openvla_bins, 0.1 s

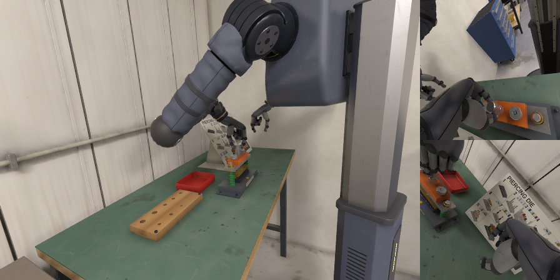R 268 -55 1065, 11 97 23, -97 6 21, 25, tips 15 19 124, 15 75 125, 7 44 74, -10 41 66, -21 39 60. L 119 25 858, 8 97 22, -99 10 -9, 9, tips 15 -30 124, 15 -64 125, 6 -44 67, -10 -40 60, -21 -39 54. Base. Camera 1206, -8 -97 -21

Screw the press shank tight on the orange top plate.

128 128 128 128 128 128 67 128 128 128 128 128 128 128 128 128 128 128 128 128 128 128 128 127 128 131 167 136 0 128 128 128 128 128 128 128 128 128 128 128 128 128 128 128 128 128 128
